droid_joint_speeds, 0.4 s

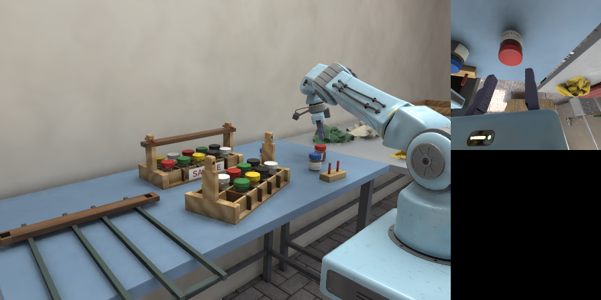R joints 22 71 -47 40 -119 -100 -48, 595 -435 108, -21 -13 -97, 49 -87 1, 51. Torso joints 519. Base. Camera -93 696 383, 72 -64 -26, -67 -75 0

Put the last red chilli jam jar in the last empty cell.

[-0.02, 0.03, -0.01, 0.03, 0.00, 0.07, -0.03, 0.29, 0.000, 0.000, 0.000, 0.000]
